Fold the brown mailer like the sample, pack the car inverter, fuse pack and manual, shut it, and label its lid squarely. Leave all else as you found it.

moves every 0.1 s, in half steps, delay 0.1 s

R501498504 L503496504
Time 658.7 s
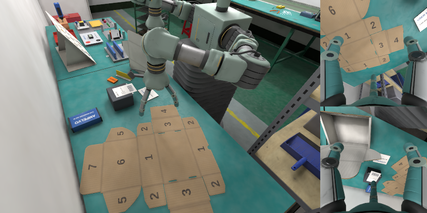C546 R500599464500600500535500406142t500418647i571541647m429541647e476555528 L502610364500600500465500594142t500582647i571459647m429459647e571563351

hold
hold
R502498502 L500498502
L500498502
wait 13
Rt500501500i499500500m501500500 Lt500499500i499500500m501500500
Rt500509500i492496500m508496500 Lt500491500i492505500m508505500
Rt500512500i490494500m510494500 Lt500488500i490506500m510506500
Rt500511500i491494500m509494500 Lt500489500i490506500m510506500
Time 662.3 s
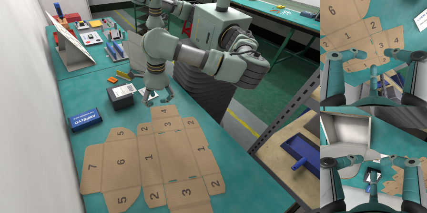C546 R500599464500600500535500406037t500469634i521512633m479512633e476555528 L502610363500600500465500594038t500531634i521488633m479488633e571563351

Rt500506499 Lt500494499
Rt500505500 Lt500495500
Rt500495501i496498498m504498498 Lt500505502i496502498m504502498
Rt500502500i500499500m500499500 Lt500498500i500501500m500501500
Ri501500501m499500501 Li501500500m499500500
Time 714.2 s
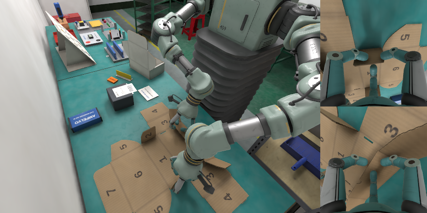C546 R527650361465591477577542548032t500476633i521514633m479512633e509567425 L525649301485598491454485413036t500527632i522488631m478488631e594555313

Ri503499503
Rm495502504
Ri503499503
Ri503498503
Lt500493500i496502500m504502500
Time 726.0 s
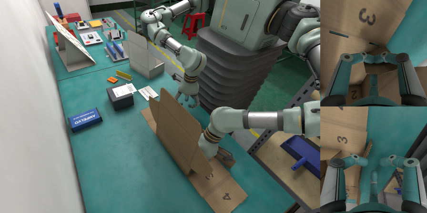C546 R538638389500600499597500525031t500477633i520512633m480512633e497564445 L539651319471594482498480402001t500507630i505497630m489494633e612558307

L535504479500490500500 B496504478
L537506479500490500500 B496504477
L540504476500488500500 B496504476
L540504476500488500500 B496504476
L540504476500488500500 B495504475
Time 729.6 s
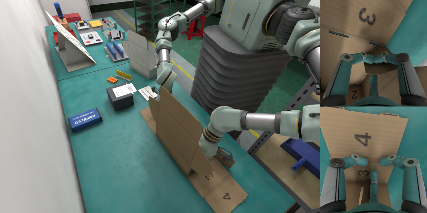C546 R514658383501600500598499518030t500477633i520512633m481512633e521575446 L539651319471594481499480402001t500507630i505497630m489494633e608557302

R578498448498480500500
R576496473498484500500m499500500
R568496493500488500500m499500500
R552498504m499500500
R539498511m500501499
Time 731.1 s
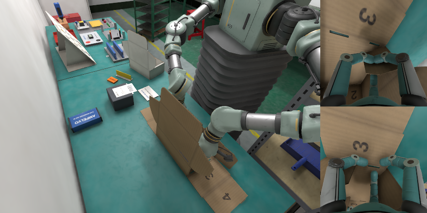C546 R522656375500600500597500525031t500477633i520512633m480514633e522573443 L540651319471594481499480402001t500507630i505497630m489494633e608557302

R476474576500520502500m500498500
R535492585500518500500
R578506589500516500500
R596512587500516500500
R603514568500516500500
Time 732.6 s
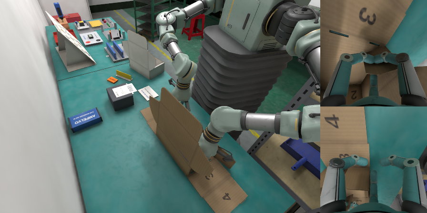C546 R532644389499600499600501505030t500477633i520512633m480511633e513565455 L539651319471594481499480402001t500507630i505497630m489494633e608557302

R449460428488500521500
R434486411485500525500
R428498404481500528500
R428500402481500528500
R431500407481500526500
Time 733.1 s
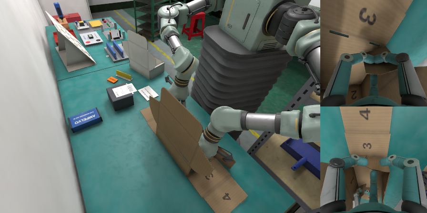C546 R520638374484598490599516504030t500477633i520512633m480511632e517562445 L539651319471594481499480402001t500507630i505497630m489494633e608557302

R450498434487500519500
R473498465492500512500
hold
Rt500500499
hold
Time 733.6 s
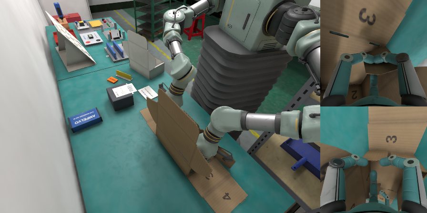C546 R512638363474595483596526502030t500477633i520512633m480511632e521563440 L539651319471594481499480402001t500507630i505497630m489494633e608557302

hold
Rt500499500
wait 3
R495518507
R490538512500498500500
R490556512
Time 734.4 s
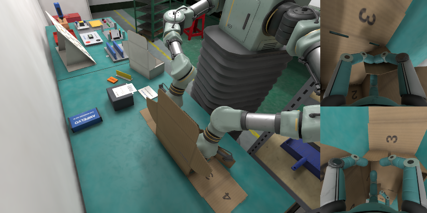C546 R512640363474595483596527503030t500477632i520512633m480511632e521565441 L539651319471594481499480402001t500507630i505497630m489494633e608557302

R493558507t500499501
R496542503
hold
R500506502
hold
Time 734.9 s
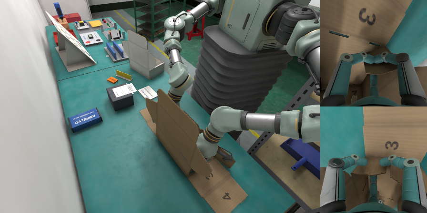C546 R511648364474595483596527503031t500476633i520512633m480511632e523570441 L539651319471594481499480402001t500507630i505497630m489494633e608557302

hold
Rt500505500i496497500m504498501
hold
Rt500505500i495497500m504498500
Rt500504500i495497500m505497500
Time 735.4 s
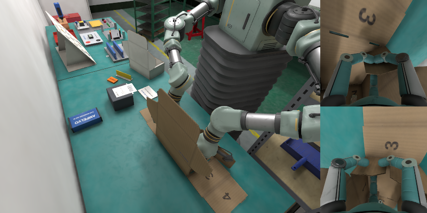C546 R511648364474595483596527503022t500481633i516509633m484510633e523570441 L539651319471594481499480402001t500507630i505497630m489494633e608557302

Rt500504500i495497500m505497500
Rt500504500i495497500m505497500
Rt500505499i495497499m505497499
Rt500505499i495497499m501499499
Rt500505500i495497500
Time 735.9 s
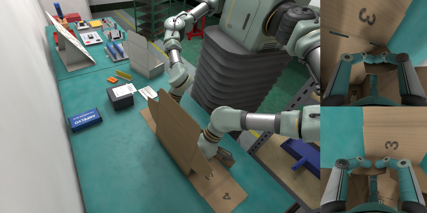C546 R511648364474595483596527503007t500488633i509505633m489506633e523570441 L539651319471594481499480402001t500507630i505497630m489494633e608557302

Rt500504500i496498500
Rt500505500i496498500
Rt500505500
Rt500504496i493496494m507496495
Rt500508492i487492488m514492490
Rt500511489i483489482m518490485
R502496500t500511491i483490484
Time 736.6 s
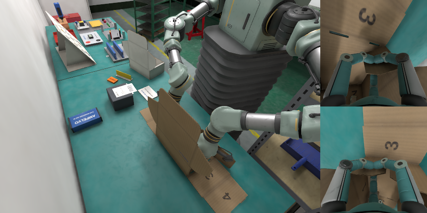C546 R511648364474595483596527503001t500494632i506503633m489506632e523570441 L539651319471594481499480402001t500507630i505497630m489494633e608557302

Rt500512491i482490484 L502504502
R502496500 L502502502
R504496499 L502498502
R504496499 L500494502
R506496501500502500500 L500492502500502500500
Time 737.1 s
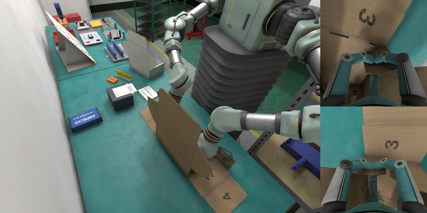C546 R511648363474595483596527503000t500494632i505503632m489505632e523570441 L540651319472594481499480402001t500507630i505498630m489494633e608556301

R511496506500504500500 L501492504500504500500
R519498513500508500500 L501494506500508502500
R526498519500512500500 L504496509500512502500
R533498524498516500500m518491486 L506496511500516502500
R538498529498518500500 L507496513500520500500
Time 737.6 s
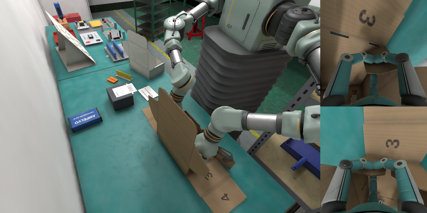C546 R514648365473595485596527497000t500494632i505503632m489505632e523570441 L540651319470594483493480402001t500507631i505498631m489494633e609556301

R543498532500520500500 L505496515500522500500
R544498536500522500500 L504496520500524500500
R545498540500524500500 L503496524500524500500
R543498545500524500500 L500496531500526500500
R540498549500524500500 L497496537500524502500
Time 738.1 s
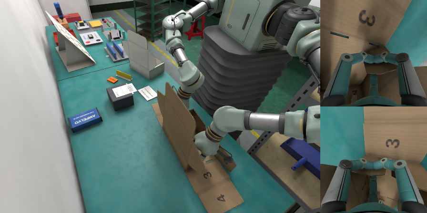C546 R522648373471595489595527482000t500494632i505503632m489505632e521569443 L540651323468594488478480405000t500507631i505498631m489494633e610556301

R535498556500524500500 L492496544500524502500
R528498560500522500500 L490496551502522502500
R520498563500520500500 L484496556500520500500e462500505
R514500560500516500500 L482496556500518500500
R507500558500514500500 L480496555500516500500
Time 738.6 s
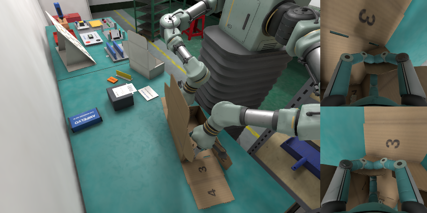C546 R528648384470595494591527468000t500494632i505503632m489505632e517569449 L538650332467594493464480409001t500507631i505498631m489494633e605556302

R504500552500510500500 L483496550502512500500
R501498545500508500500e485488519 L486496543502510500500
R499498537500506500500e488484512 L489496537
R499498527500506500500e492488510 L491498528500506500500
R500500520 L494500522
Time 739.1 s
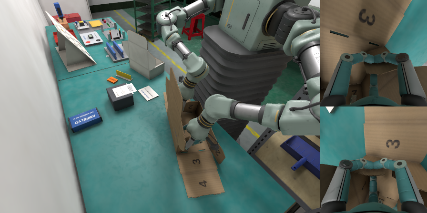C546 R528648393469595495589527462000t500494632i505503632m489505632e514567453 L534650341467594495457480412001t500507631i505498631m489494633e598557304

L498504513
L500506508
L503510504
L503510504
hold
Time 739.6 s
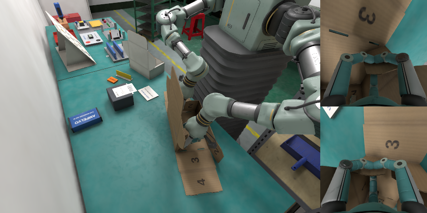C546 R528648394469595496588527461000t500494632i505503633m489505632e514567454 L534651342466594495457480412001t500507630i505498630m489495633e597558304

L502508502
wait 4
R500494502
hold
hold
Rt500506496i491495493m510495494
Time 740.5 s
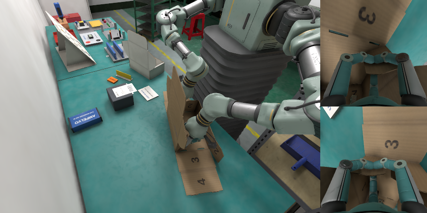C546 R528648394469595496588527461000t500494632i505503633m489505632e514567454 L534651342466594495457480412001t500507630i505497630m489495633e597558304

Rt500500499i499500500m501500500
Rt500498500i501501500m499501500
Rt500497500i502501500m497501500
Rt500497499i503501499m497501499
R500498502t500492500i508505499m493504499
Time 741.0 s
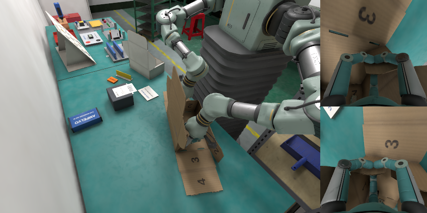C546 R528648394469595496588527461006t500490632i508504633m487507633e513567454 L534651342466594495457480412001t500507630i505497630m489495633e597558304

Rt500487501i512507500m490506500
Rt500486502i510506500m494504500
Rt500489501m498502500
Rt500493500
Rt500496499
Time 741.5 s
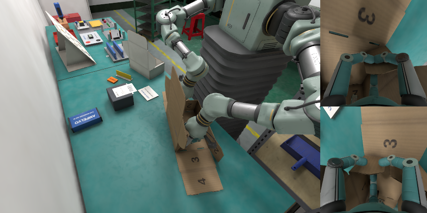C546 R528648394469595496588527461032t500474633i519511633m480512632e513567454 L534651342466594495457480412001t500507630i505497630m489495633e597558304

hold
Rt500500499
Rt500501500
Rt500502500
R501496504t500503500
Rt500503500
R499496506
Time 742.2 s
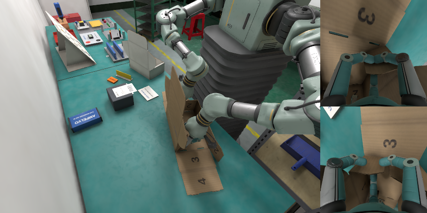C546 R528648394469595496588527461031t500476632i520511633m480512632e513567454 L534651342466594495457480412001t500507630i505497630m489495633e597558304

R499480504t500502500
R499452504
R503436516495506497500
R512442538490518492500t500500501
R518464560483530487500
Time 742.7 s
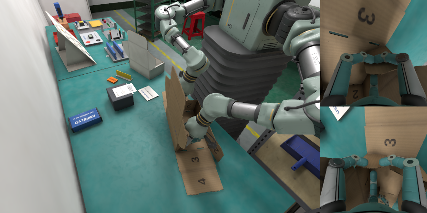C546 R528640396471595495587525458030t500478632i520511633m480512632e511562457 L534651342466594496457480412001t500507630i505497630m489495633e597558304

R520482573480536483500
R521496575478540482500
R517504574480540481500
R513510569484542481500
R509514566486542480500
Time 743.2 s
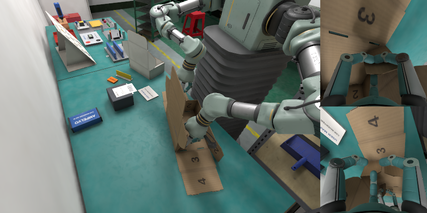C546 R532639411480597488574507433030t500477633i520511633m480512632e506569475 L534651342466594495457480412001t500507630i505497630m489495633e597558304

R504518562488544480500
R500520561490544480500
R497522560492544479500
R495524558494544479500
R495526556496544478500
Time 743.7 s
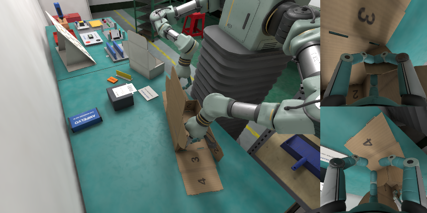C546 R532643423490599486550492414030t500477633i520511633m480512632e507579494 L534651342466594495457480412001t500507630i505497630m489495633e597558304

R493526556496544478500e518538584
R493526556494544479500e523536585
R495528558494544479500e527536586
R495522548495538483500
hold
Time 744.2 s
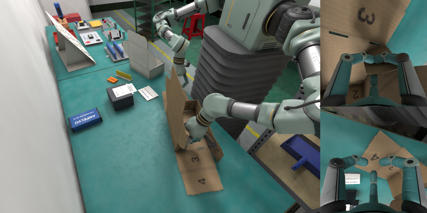C546 R531649434501599483520484403030t500477633i520511633m480512632e511587511 L534651342466594495457480412001t500507630i505497630m489495633e597558304

hold
R501500504500502498500
hold
hold
R494528501500498500500
